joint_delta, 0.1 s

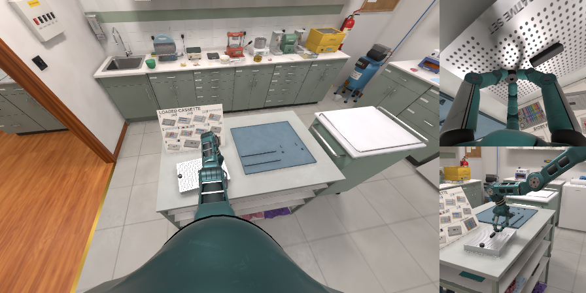R joints -8 44 40 -18 -107 -38, 576 57 59, 14 13 -98, 70 69 19, 19, tips 0 -19 152, 14 8 152, -16 9 152. Torso joints 810. Base. Camera 107 4 840, 63 2 -78, 3 -100 0

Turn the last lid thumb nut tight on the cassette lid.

R515511481627456774485t500509496i490494495m511492494 B500500500
